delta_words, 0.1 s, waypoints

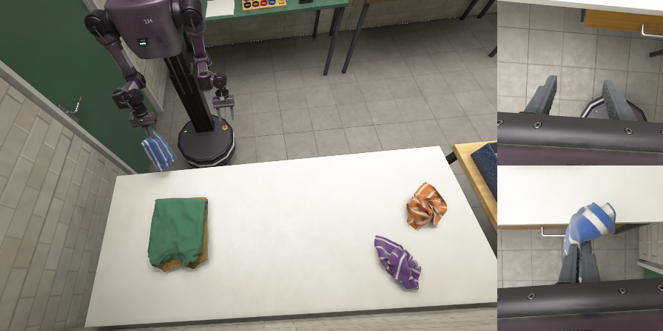R -587 962 677, 6 90 -43, -99 0 -13, 3. L -212 1029 824, 2 92 -40, -100 0 -5, 58. Base. Camera 2014, -8 89 45, 100 9 0

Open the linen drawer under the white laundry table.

R left 42 up 7 away 15 tipnear 2 cw 2 close 3 L right 1 down 1 near 1 B500499500
